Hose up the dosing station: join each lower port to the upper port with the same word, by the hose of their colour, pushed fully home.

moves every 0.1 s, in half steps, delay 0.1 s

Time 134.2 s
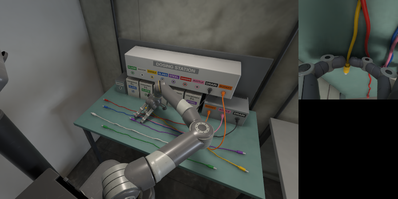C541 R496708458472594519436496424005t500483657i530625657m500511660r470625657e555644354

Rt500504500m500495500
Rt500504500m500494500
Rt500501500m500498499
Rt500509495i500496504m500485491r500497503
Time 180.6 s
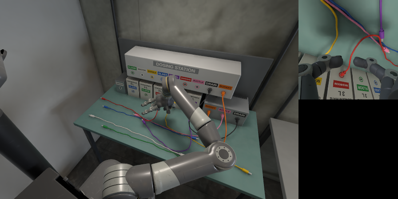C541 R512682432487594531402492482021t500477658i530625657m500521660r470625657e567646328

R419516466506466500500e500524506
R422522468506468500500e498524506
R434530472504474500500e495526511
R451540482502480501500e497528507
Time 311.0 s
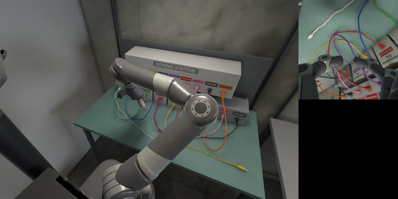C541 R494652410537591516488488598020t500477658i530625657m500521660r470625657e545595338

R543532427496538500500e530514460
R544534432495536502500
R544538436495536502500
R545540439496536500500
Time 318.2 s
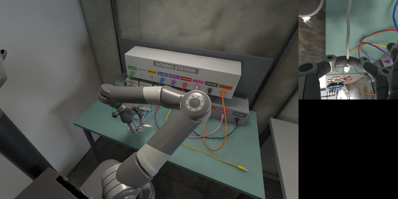C541 R482670392552585509511483598000t500487658i530594677m500508661r470604673e537596353

R429486551505464498500t500520486m500468474e449486544
R441482553505464498500i500501500r500505497e460484529
R452480558506462496500e469486517
R465478563506462496500i500501500e480490507
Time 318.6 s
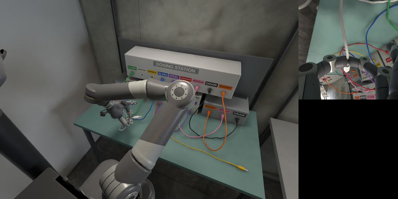C541 R468666405550582526483480596000t500487658i530594677m500508661r470605672e527593361

R477476566506464496500e492492499
R487476568508464497500e505498493
R492474570508462497500e515504491
R499472571507464499500e524512488
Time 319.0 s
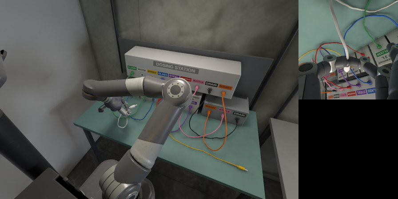C541 R464660420544579543455477587000t500487658i530594677m500508661r470608671e526592360

R502472572506464500500e533520488
R506472574506462500500e540526486
R512472574504462502500e543534485
R516472576503462503500e547542487
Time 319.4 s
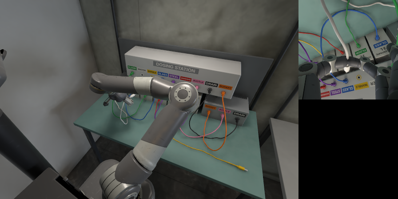C541 R464654437530578556433475570000t500487658i530595677m500508661r470608671e534597358

R520470578503462503500e546546489
R522470576502464505500e542550494
R523474575500464506500e536552498
R524476573495464507500e526550504
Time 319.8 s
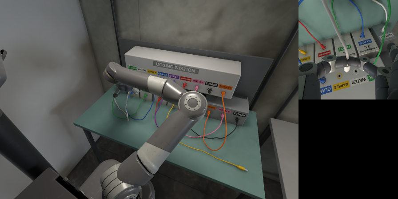C541 R468648454510578561417473548000t500487658i530595677m500508661r470608671e542607357

R523482570492466508500
R523494570488470508500
R524508566485476509500
R522520552485484509500e489530532
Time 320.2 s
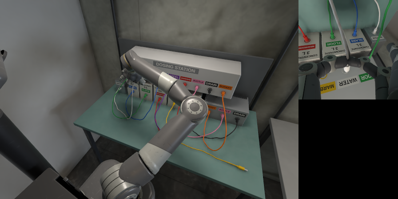C541 R473646469492584553409471531000t500487658i530595677m500508661r470608671e542614361

R517522537487492505500e486522529
R509514521
Rt500519487i500499500m500469476
R501500498t500517488m500472478
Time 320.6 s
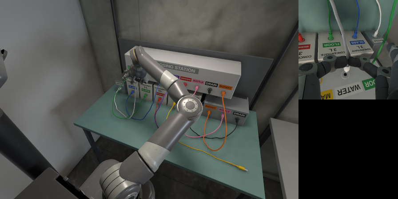C541 R475650475488587548409471529000t500487658i530594677m500508661r470608671e540617365

Rt500514491i500496501m500476483r500498501
Rt500511493i500495502m500481487r500497502
Rt500510494i500498501m500483489r500499501
Ri500501500
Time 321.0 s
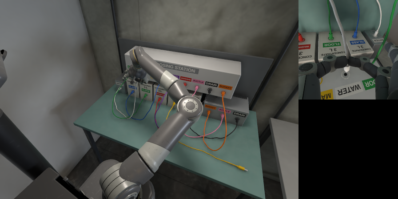C541 R475650474488587548409471530000t500487658i530590678m500508661r470606672e541617365

Ri500503499r500501499
R502498501i500503499
R510494508r500503498
R513490516
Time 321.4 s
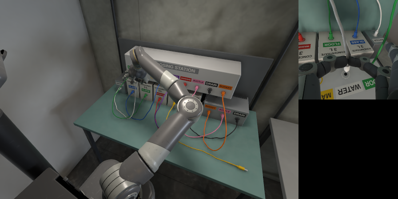C541 R476649475488587548409471530000t500487658i530593677m500508661r470603674e540617365

R509496519i500501499
R506502518
R502506516
R500504515
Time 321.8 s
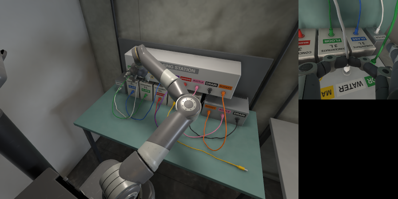C541 R478649479488587548409471530000t500487658i530594676m500508661r470604673e539617367

R496502514
R496500514t500511493m500481487
R501498513t500513492i500501500m500478485
R502498510t500515490m500475482
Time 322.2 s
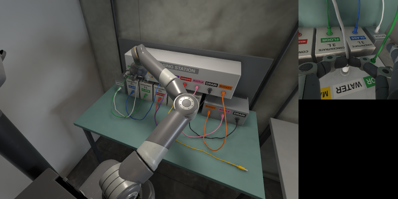C541 R477649481488587548409471530000t500487658i530594676m500508661r470604673e537617369

Rt500517489m500473480
R504500506t500519487m500470477
Rt500520486m500468474
hold
R503500508
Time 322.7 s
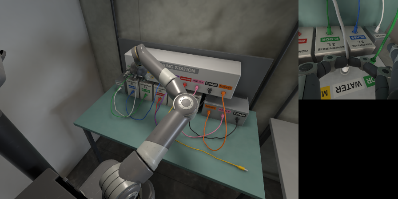C541 R477649481488587548409471530000t500487658i530595676m500507661r470604673e537616369

R508502512
R514502519
R518502525e494508510
R521504528e495514511
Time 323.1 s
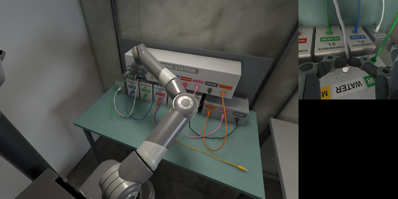C541 R478649483488587547409471530000t500487658i530595676m500507661r470604673e536617370

R521504528e494508508
R523504533
R523504533
hold
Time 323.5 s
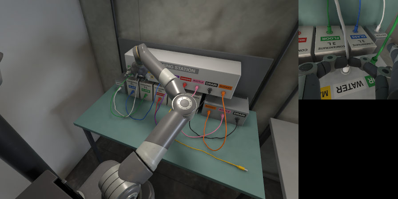C541 R478650483487587547409471530000t500487657i530595676m500508660r470604673e536618370

hold
R517504527
R513502521
R509502515
R504502506
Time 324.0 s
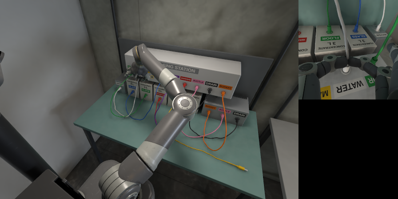C541 R478649483488587548409471530000t500487657i530595676m500508660r470604673e536617370

R500502500
R498500495r500503498
R498500495
R495500496t500518487i500499500m500470477
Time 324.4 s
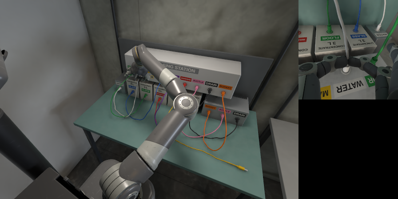C541 R478649482488587548409471530000t500487658i530595676m500507661r470604673e537617369

Rt500520486m500468474
hold
R497500497i500501500r500504497
R498500499t500513490i500508496m500477482r500505496
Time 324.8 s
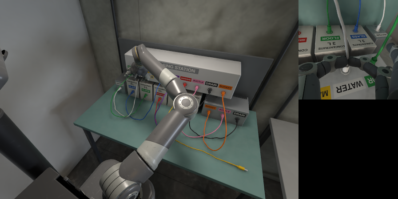C541 R477650482488587548409471530000t500487658i530594676m500507661r470605673e537617369

R500500500t500500497i500520489m500497494r500513491
Rt500491500i500527483m500511499r500521484
R498498499t500490500i500520487m500514499
R499480497t500490501i500513490m500514501r500510491e497496503
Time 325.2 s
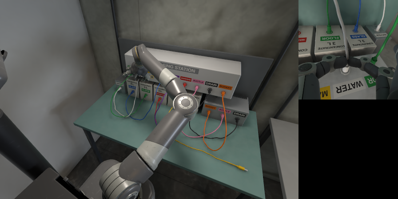C541 R477650483488587548409471530006t500483657i530616664m500512659r470617663e536617369

R500462494t500495501m500507501r500504496
R511462485499502502500m500502500
R525468471499506502500t500501500m500499500
R545476454499510502500t500501500e533486457
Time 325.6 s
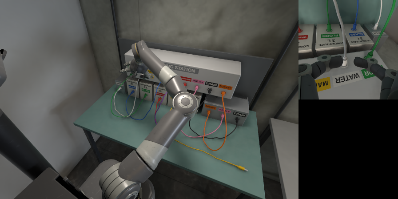C541 R479643480488587548410470531022t500476658i530624657m500522660r470624657e538613366

R564482440499514502500e548494442
R576488432499516502500e554498432
R578490428499516502500e552498426
R578492428497516503500e548500422
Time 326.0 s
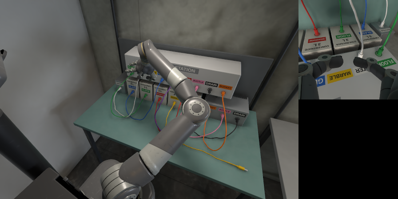C541 R491639468491587549413469539020t500477658i530624657m500521660r470624657e546612355

R579494429497516503500e543500423
R579496429497518501500e540502419
R579496429499518502500e536504420
R579496429498516504500e531508420
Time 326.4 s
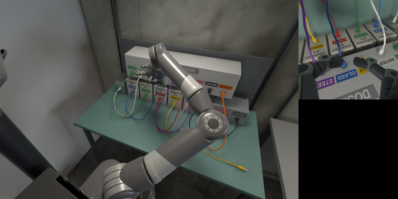C541 R510638450497587550420468551020t500477658i530624657m500521660r470624657e558613333

R579496429497516503500e526506418
R579496429497516501500e521506418
R579498429497516501500e518506416
R579498429499516502500e513508417
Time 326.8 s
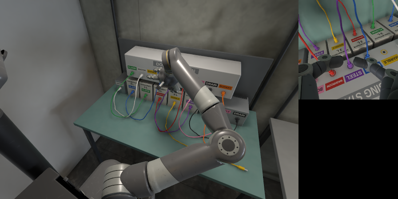C541 R528637434501587550428466561020t500477658i530624657m500521660r470624657e563616314

R579500429499516502500e510512420
R579500431497516501500e504508422
R579500431497518501500e499506424
R579500431499518502500e497508425
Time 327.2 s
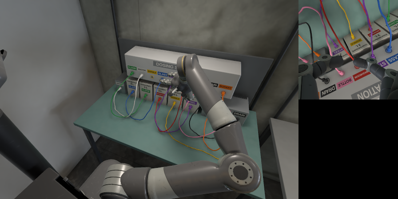C541 R546637418506587549436466569020t500477658i530624657m500521660r470624657e565619296

R579502429499516502500e494510426
R579504429497516501500e491508429
R577506430497518501500e488508434
R577506430497518501500e486508436
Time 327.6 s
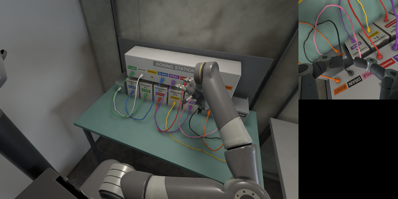C541 R563637402511587548447465577020t500477658i530624657m500521660r470624657e563622279

R579506429498516499500e484508439
R579508431498516499500e483508443
R579512431497518501500e482506449
R576518432496518500500e481506451
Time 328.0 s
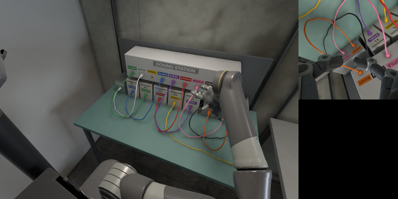C541 R581639386516588545457465583020t500477658i530624657m500521660r470624657e559624266

R576522432496518498500e482506456
R573526433494520498500e482506460
R573534435493520497500e484508465
R569542438493520497500e485510468
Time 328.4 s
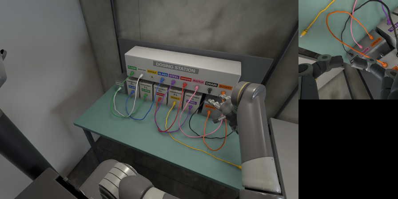C541 R597645371523589540469468590020t500477658i530624657m500521660r470624657e555626257

R567552439491520496500e487510473
R561562443489520495500e490510478
R554570449486520496500e494512484
R544580456484520496500e498514490
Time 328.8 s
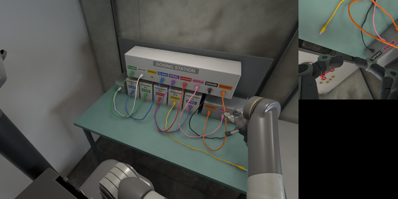C541 R612657357530591529483475595020t500477658i530624657m500521660r470624657e553629252

R535588463484520496500e500512496
R516594478483516495500e504512502
R497598492483512495500e509512510
R483594504484508496500e512518514
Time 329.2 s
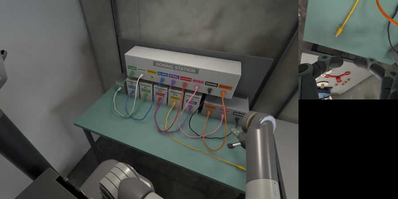C541 R618677350535593514495487599020t500477658i530624657m500521660r470624657e553632252

R480586507486506496500e514524514
R485568505
R492548503496500500500
R496524500
